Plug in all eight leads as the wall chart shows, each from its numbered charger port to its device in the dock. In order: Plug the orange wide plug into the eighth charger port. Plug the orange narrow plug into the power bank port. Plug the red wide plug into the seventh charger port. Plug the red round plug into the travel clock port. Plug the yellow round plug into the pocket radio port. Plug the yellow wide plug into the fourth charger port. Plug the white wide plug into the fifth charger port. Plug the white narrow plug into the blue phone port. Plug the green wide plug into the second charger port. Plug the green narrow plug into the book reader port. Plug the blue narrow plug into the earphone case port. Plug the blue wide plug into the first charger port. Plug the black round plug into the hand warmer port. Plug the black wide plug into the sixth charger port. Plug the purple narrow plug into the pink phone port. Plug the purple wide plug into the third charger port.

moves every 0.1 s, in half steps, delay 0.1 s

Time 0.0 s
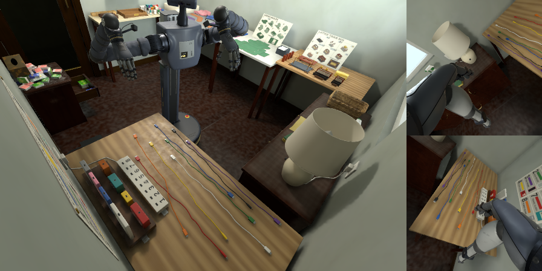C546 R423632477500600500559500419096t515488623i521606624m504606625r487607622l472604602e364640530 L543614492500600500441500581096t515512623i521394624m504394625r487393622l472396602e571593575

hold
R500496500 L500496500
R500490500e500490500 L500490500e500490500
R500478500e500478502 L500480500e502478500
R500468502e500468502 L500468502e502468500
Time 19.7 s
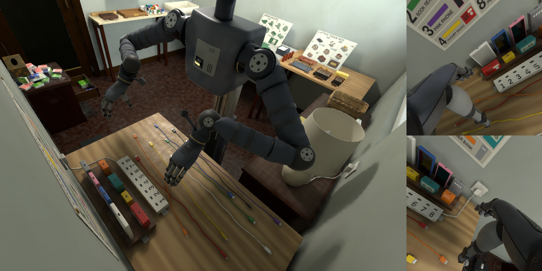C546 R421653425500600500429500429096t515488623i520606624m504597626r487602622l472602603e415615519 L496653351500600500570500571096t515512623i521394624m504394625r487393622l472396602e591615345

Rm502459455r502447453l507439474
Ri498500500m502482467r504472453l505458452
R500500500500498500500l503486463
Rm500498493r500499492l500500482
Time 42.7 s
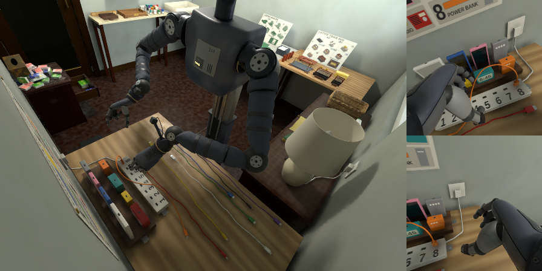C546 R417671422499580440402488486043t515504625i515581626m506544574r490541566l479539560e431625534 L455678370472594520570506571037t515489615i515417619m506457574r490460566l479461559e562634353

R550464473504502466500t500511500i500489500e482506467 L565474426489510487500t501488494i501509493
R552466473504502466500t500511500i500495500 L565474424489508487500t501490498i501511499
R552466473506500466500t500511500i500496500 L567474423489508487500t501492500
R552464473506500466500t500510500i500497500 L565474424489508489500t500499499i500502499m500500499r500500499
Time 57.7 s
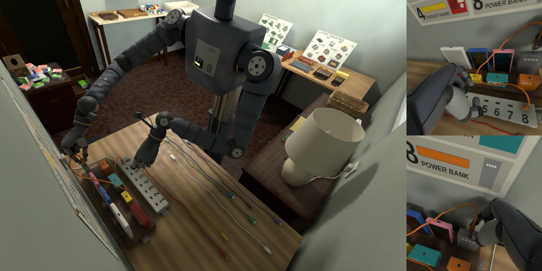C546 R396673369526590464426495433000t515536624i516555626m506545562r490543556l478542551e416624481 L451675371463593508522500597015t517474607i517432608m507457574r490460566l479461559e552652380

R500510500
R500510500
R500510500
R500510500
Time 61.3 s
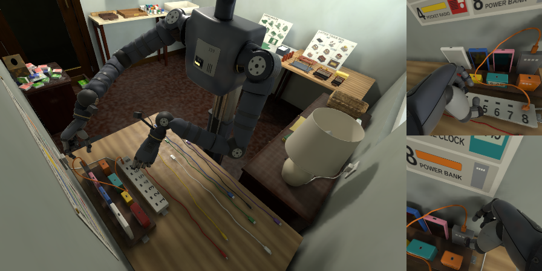C546 R394667375524590465426494433025t515519624i516574626m507544573r490540564l478539557e413621487 L451675371463593508522500597015t517474607i517432608m507457574r490460566l479461559e552651380

R499458544r500500502
R500468532
R499484516l500500501
hold
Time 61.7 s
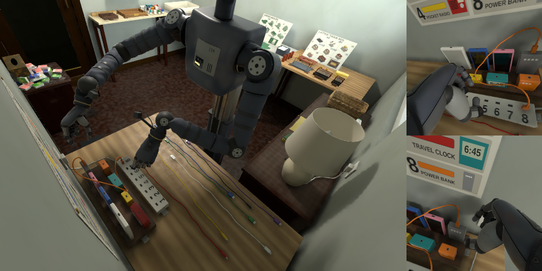C546 R394659384524590464426494433025t515519624i516574626m507544574r490540566l479539559e411617497 L451675371463593508522500597015t517474607i517432608m507457574r490460566l479461559e552651380

R500500500
R502500500
hold
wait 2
Ri499502500
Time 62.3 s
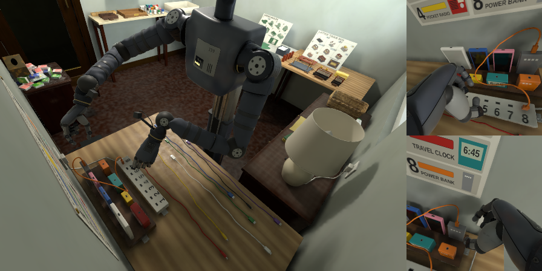C546 R394659384525590465426494433025t515519624i516574626m507544574r490540566l479539560e411617498 L451675371463593508522500597015t517474607i517432608m507457574r490460566l479461559e552651380

Rt500493501i499509501
Rt499482502i499520501
Rt500474499i500526498
Rt500477497i501520497
hold
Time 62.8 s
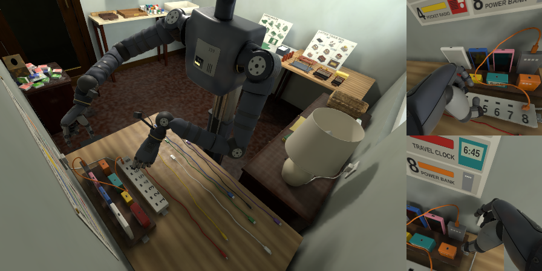C546 R394659384525590465426494433053t515501626i514595626m507544574r490540566l479539560e411617498 L451675371463593508522500597015t517474607i517432608m507457574r490460566l479461559e552651380

hold
hold
hold
R525518510506498502500 L512490505510498501500
R552536523514498505500 L525480510520494503500
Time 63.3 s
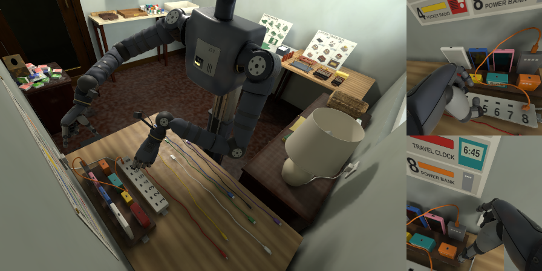C546 R394659384525590465426494433072t515488623i515605624m507544574r490540566l479539560e411617498 L451675371463593508522500597015t517474607i517432608m507457574r490460566l479461559e552651380

R572550531520498507500 L533470512528494502500
R578552535522498507500 L539466514534494502500
R582556535524496506500 L539464514534492502500
R584558535524496506500e514522495 L539466516534492502500e520504505
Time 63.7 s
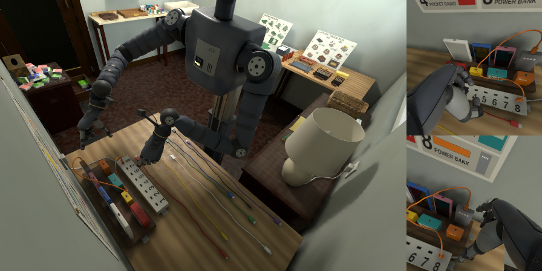C546 R407668391521595477428500431072t515488623i515605624m507544574r490540566l479539560e413621500 L457669374461589524518482597015t517474607i517432608m507457574r490460566l479461559e556652382

R582560535524498506500e515524491 L537466516536492504500e518504505
R583560537524498506500e519528487 L539468516536492504500
R582560535525496508500 L539466516534492502500
R582560535525496508500 L539466516534492502500
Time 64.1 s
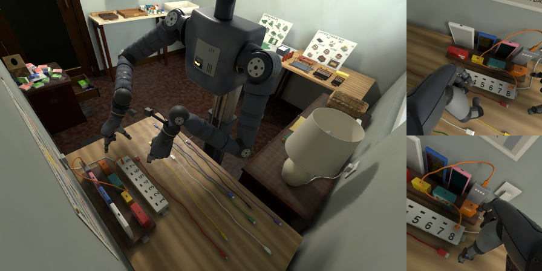C546 R424681399517598494429508430072t515488623i515605624m507544574r490540566l479539560e417626499 L465662379456579544513458590015t517474607i517432608m507457574r490460566l479461559e560653383

R578564533518498505500 L537468516534492502500
R570566532512498503500 L535472516532494502500
R556558526508498501500 L527478512524496502500e512502505
R539544519506500502500 L519484509516496501500e514498495
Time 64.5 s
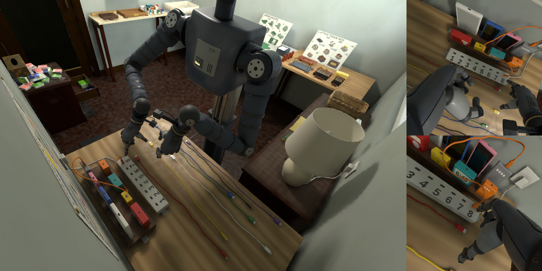C546 R440695407512599508430514430072t515488623i515605624m507544574r490540566l479539560e424634496 L473654383452565559509437577015t517474607i517432608m507457574r490460566l479461559e563655387

R521524511 L508492503508498501500e508498493
L502498500504500500500
R500500500
hold
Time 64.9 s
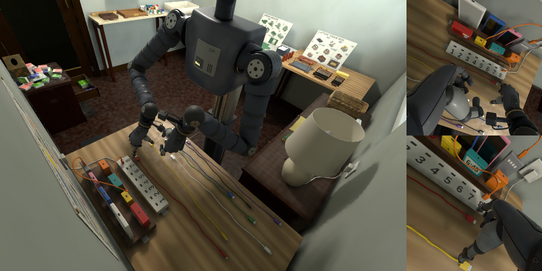C546 R446700410511599511429515431072t515488623i515605624m507544574r490540566l479539560e427637496 L475652384450560563509432572015t517474607i517432608m507457574r490460566l479461559e565655387

R500502500
R500520502
R502538502
R502542502e508506495
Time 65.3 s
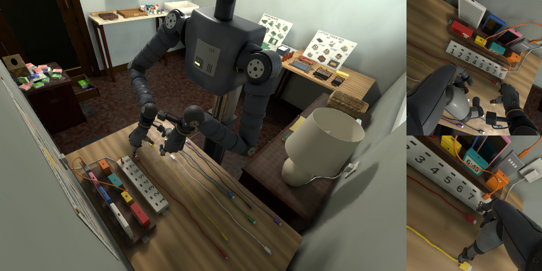C546 R445702410511599511429515431072t515488623i515605624m507544574r490540566l479539560e427638496 L475652384450560563509432572015t517474607i517432608m507457574r490460566l479461559e564655387

R500534500
R498520500
hold
hold
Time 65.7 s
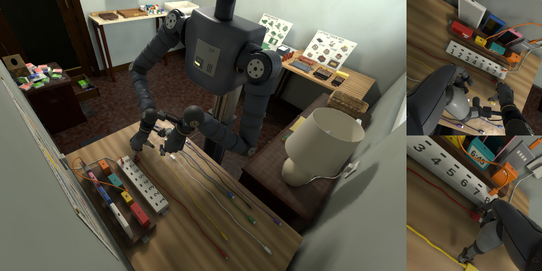C546 R445709410511599511429516431072t515488623i515605624m507544574r490540566l479539560e429639496 L475652384450560563509432572015t517474607i517432608m507457574r490460566l479461559e564654387

hold
R509500507
R517500515
R521500521
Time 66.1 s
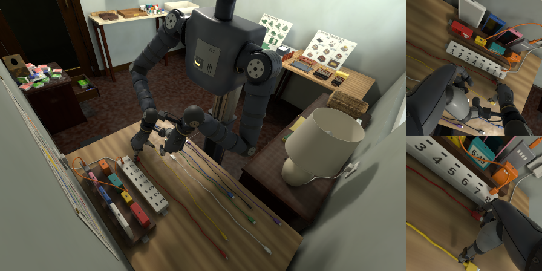C546 R447709411511599511430515431072t515488623i515605624m507544574r490540566l479539560e429639496 L475652384450560563509432572015t517474607i517432608m507457574r490460566l479461559e564654387

R519498519
R515486515
R509472509
R502460502
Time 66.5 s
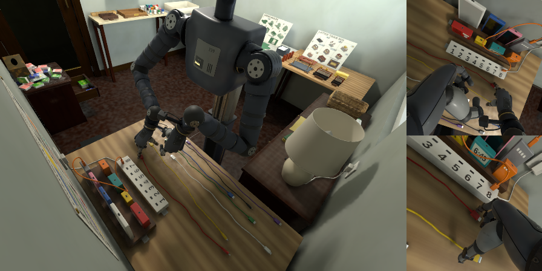C546 R450707415511599510429515431072t515488623i515605624m507544574r490540566l479539560e430639499 L475652384450560563509432572015t517474607i517432608m507457574r490460566l479461559e564654387

R498458498
R498472498
hold
hold
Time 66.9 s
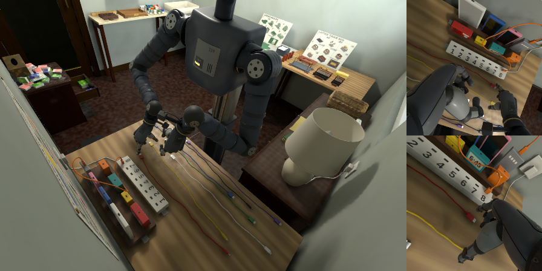C546 R450700415511599510429515431072t515488623i515605624m507544574r490540566l479539560e428638500 L475652384450560563509432572015t517474607i517432608m507457574r490460566l479461559e564654387

hold
Lt500501501i499499502
Lt501506508i498492510
Lt501519516i498478516
Lt500529515i499471512
Lt500528507i500477504
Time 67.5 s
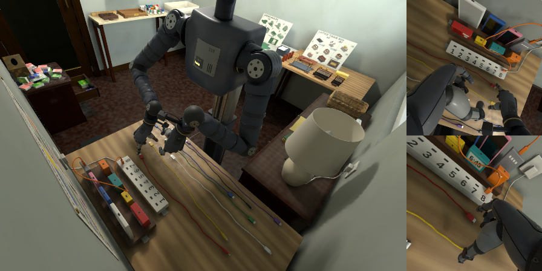C546 R450701415511599511429515431072t515488623i515605624m507544574r490540566l479539560e428638500 L475652384450560563509432572037t518487620i514414623m507457574r490460566l479461559e564654387

Lt498519500i501489500
Lt498509499i501494499
Lt498504499
hold
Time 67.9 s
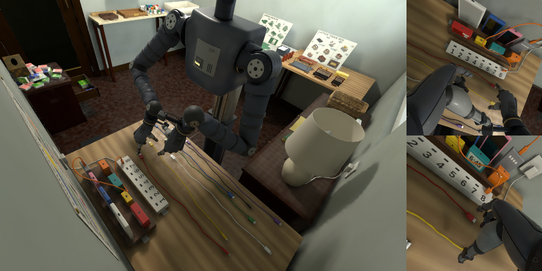C546 R450701415511599511429515431072t515488623i515605624m507544574r490540566l479539560e428638500 L475652384450560563509432572070t516512623i515396624m507457574r490460566l479461559e564654387

R500500500500502500500t500502501i500498501 Lt499496501i499505501
R494502498498510502500t500510501i499490501 L506498496t500488502i500517502e507498491
R486506495496518506500t500512501i499489501 L511496487t500485501i500517501e517494481
R480510493495526510500t500513501i500488499e513512489 L517494481i500513500e526486468
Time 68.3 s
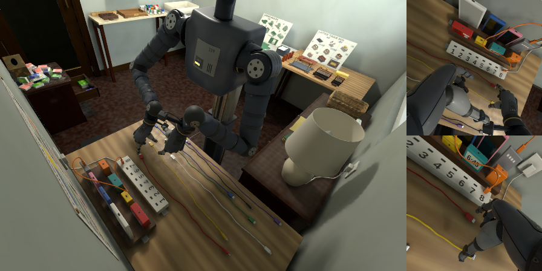C546 R449701414511599509426514434063t515493624i515598625m507544574r490540566l479539560e429638500 L476652383450560563509432572058t515505624i515407626m507457574r490460566l479461559e565654386

R477512491495532510500i500488490e517514487 L521494477t500494500i500511500e533482460
R477512491493534510500i501486483e521518487 L521494479t500494500i500513500e536482462
R477512491493532512500t500501497i501489485 L519494483t500491500i500512500e530484470
R480510493495526510500t500505493i501490493 L515494487t500490500i500511500e521490481
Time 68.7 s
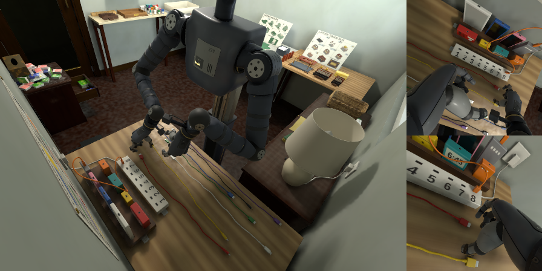C546 R444703412504600503412505452042t515504625i515579612m507544574r490540566l479539560e432641498 L480651379450560563509432572038t515493625i515424625m507457574r490460566l479461559e571651379

R484508495496520506500t501510485i502490498 L511496489t500490500i500505500
R492504497498512504500t501510484i501495500 L507498491t500490500i500504500
Rt501509489i501496500 Lt500490500
R500498500t501509495i500498500 Lt500499499i500504499
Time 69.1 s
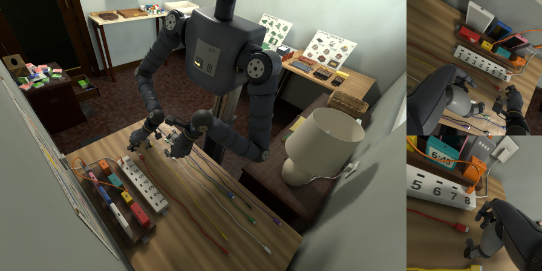C546 R441705411500600500407500464026t516516609i517570608m507544574r490540566l479539560e435644495 L482650377450560563509432572021t515481625i515431626m507457574r490460566l479461559e574649376

Rt501507499i500499499 Lt500499500i500501500
Rt500503499i501495498m500500499r500500499l500500499 Lt500498500i500502500
Rt500501500i499500500m500500501r500500501l500499500 Lt500492499i500505499m500500499r500500499l500500499
R500502500i500499500m500500501r500500501 Lt500497500i500499500m500500501r500500501l500500501
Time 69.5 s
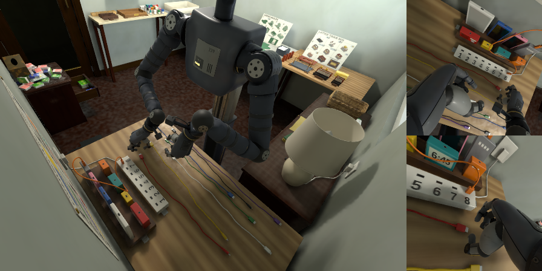C546 R441705411500600500407500464017t517523606i518566607m507544573r490540565l478539559e436644495 L482650377450560563509432572017t515477625i516434625m507457574r490460566l479461559e574649376

R500516496t500506499i500496499m500500499r500500498l501500499 Lt500499500r500500501l500500501
R501538492500504500500t500502500i500501501m499500500r500500499l501500500
R501544492t500501500
R502538494498504500500m500500501r500500501l500500501
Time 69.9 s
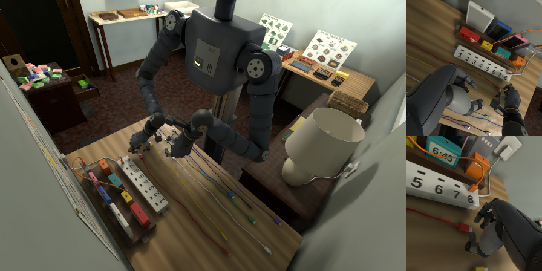C546 R441710410500600500406500465013t517526606i518566607m506543574r490540565l479539559e437645494 L482650377450560563509432572015t515475624i516432625m507457575r490460566l478461560e574649376

R502528498
R500524500
R498516500
R500506500
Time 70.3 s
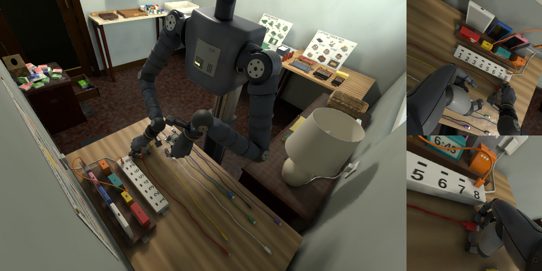C546 R441716410500600499406500466015t517526606i517568608m506543574r490540566l479539560e440647493 L482650377450560563509432572015t515474624i516432625m507457575r490460566l478461560e574649376

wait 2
Rt500502500i500498500
Rt500505500i500495500
hold
Ri501495500
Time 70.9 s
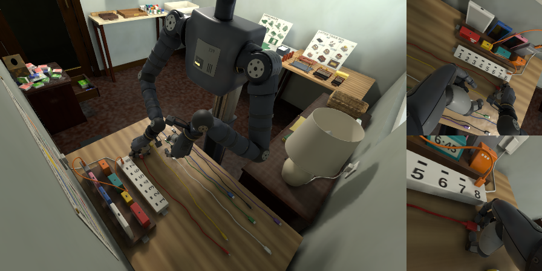C546 R441716409500600499406500466010t517529606i518564608m506543574r490540566l479539560e440647493 L482650377450560563509432572015t515474624i516432625m507457575r490460566l478461560e574649376

Rt501502500i501495500
Rt501502500i501495500
Rt500498500i500499500
Rt500501499i500498499m500500499r500500499l500500499
